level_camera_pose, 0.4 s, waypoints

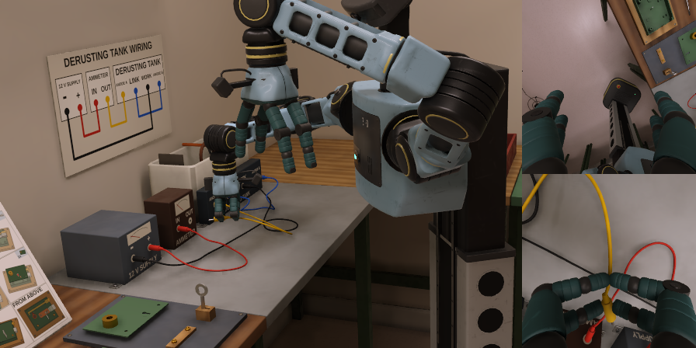R -123 592 1661, 0 100 -1, -4 -1 -100, 0, tips 19 -6 109, 19 7 109, -19 11 108, -19 -14 108. L 1 256 1010, 0 100 0, -55 0 83, 112, tips 19 66 131, 19 -66 131, -19 -66 131, -19 66 131. Base. Camera 664, -2 27 96, 100 7 0
R469648665500600499496499400000t500500500i500500500m500500500r500500500 L500564503500600500445500583112t500500500i500500500m500500500r500500500 B500500500

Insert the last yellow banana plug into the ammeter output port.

R463651678500600500443500418000t500504497i500494496m500494497r500506496
